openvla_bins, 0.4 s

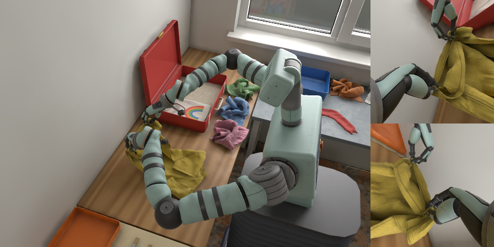R -151 -2 1534, -24 68 69, -94 2 -34, 0, tips 11 39 101, 20 46 104, 3 50 106. L -208 103 1412, -23 68 70, 56 68 -47, 0, tips 9 -41 101, 17 -44 104, 3 -50 105. Base. Camera 1171, 4 -74 -67

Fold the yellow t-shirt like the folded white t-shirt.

102 140 152 129 134 151 0 128 128 128 128 127 128 128 128 128 102 141 152 138 107 124 0 128 128 128 128 128 128 128 128 128 128 128 128
